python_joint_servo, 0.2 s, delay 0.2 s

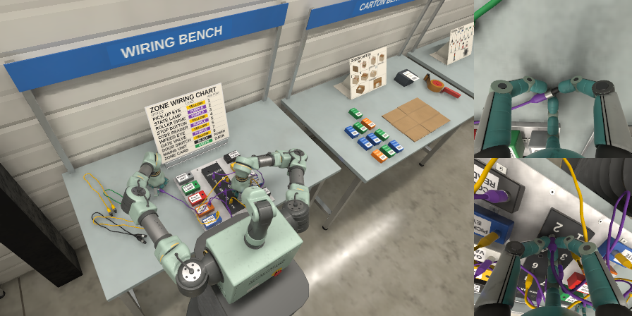R joints 68 46 -70 133 -143 129 129, 355 -195 76, -3 0 -100, 3 100 0, 8, tips 0 -14 146, 10 6 146, -9 5 146. L joints 90 12 -117 54 -97 81 49, 628 122 3, 0 1 -100, 84 54 0, 21, tips 0 18 133, 16 -9 133, -17 -9 133. Torso joints 375. Base. Camera -242 334 1332, 49 -40 -77, -54 -84 9
right.servo_j([1.193, 0.810, -1.229, 2.327, -2.500, 2.248, 2.253])
right.gripper.move(0.008)
right.move_thumb(0.000, -0.014, 0.146)
right.move_index(0.010, 0.006, 0.146)
right.move_middle(-0.009, 0.005, 0.146)
left.servo_j([1.573, 0.205, -2.040, 0.946, -1.693, 1.417, 0.858])
left.gripper.move(0.021)
left.move_thumb(0.000, 0.018, 0.133)
left.move_index(0.016, -0.009, 0.133)
left.move_middle(-0.017, -0.009, 0.133)
torso.move(0.375)
base.move(0.000, 0.000, 0.000)

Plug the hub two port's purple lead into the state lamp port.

right.servo_j([1.161, 0.812, -1.244, 2.316, -2.524, 2.221, 2.252])
right.gripper.move(0.000)
right.move_thumb(0.000, 0.003, 0.137)
right.move_index(-0.010, -0.006, 0.132)
right.move_middle(0.012, -0.008, 0.131)
left.servo_j([1.569, 0.201, -2.040, 0.936, -1.691, 1.419, 0.851])
left.gripper.move(0.002)
left.move_thumb(0.000, 0.015, 0.131)
left.move_index(0.010, -0.006, 0.130)
left.move_middle(-0.011, -0.006, 0.129)
